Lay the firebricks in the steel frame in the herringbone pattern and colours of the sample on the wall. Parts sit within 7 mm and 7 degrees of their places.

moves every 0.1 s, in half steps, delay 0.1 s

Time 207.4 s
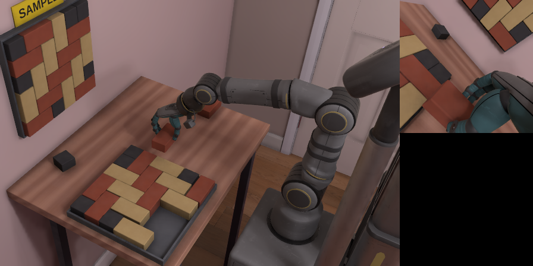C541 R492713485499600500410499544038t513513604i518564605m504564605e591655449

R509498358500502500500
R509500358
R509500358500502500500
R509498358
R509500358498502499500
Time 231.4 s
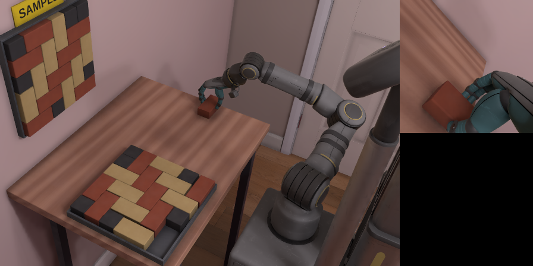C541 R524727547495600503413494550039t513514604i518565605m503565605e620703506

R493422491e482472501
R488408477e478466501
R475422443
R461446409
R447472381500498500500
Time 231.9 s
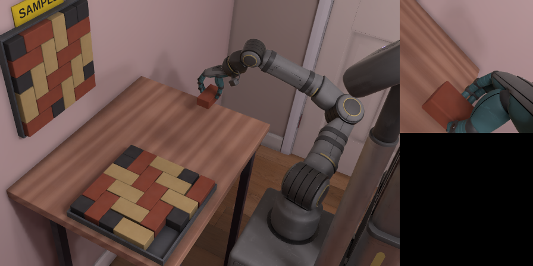C541 R522714542495600503413494550038t513513605i518564605m503565605e617698506

R442488368e480460491
R440496363e473458493
R439500360e466456494
R441500359e457450492
R444500358e450448489
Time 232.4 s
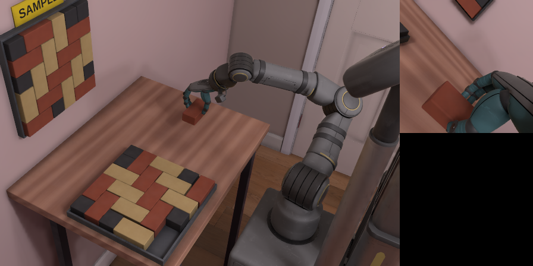C541 R509712514495600503413494549038t513513605i518564605m503565605e611688504

R447500355
R452500355500498500500
R457500353
R464500351
R469500349
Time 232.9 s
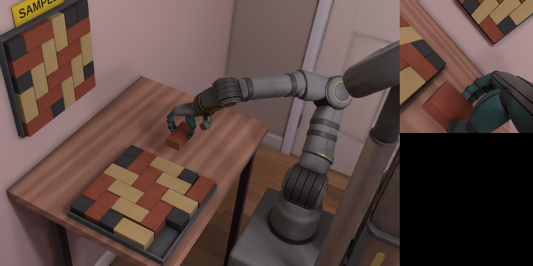C541 R500712485495600504413494549038t513513605i518564605m503565605e600676500

R476498350
R480498350497498501500
R486498350
R492498348
R494498347500498500500
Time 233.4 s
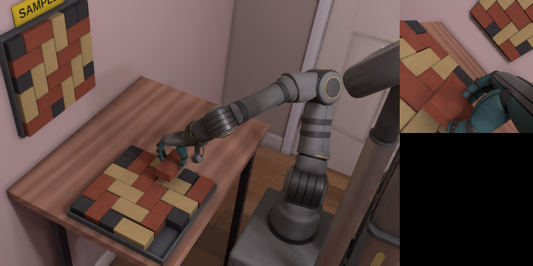C541 R496712456495600503413494548038t513513605i518564605m503565605e587665489

R496500348500498500500
R496500348e450460400
R496502348e456466391
R496506352
R494516373
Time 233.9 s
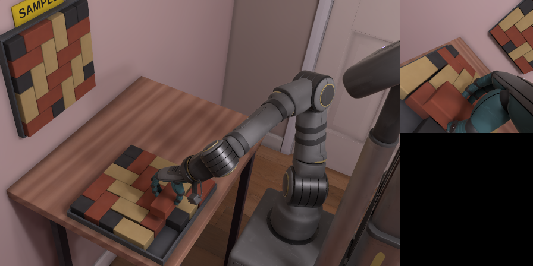C541 R495713426496600503412494548038t513513605i518564605m503565605e577657469

R495524402499498502500
R495522441
hold
R498504490
hold
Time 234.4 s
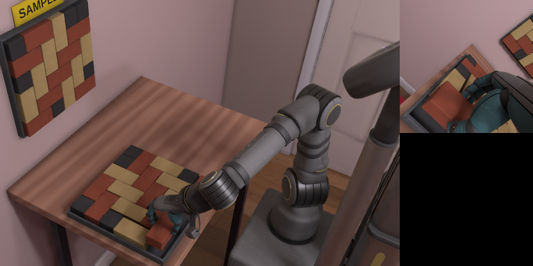C541 R494717413495600503412494547038t513513605i518564605m503565605e577655454

hold
Rt503526494i499484497
hold
hold
R500496504
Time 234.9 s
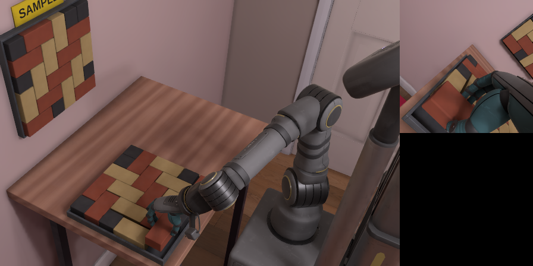C541 R494717413495600503412494547038t514513605i518564605m503564605e578655454

R502496505
hold
hold
hold
R503508503499498502500
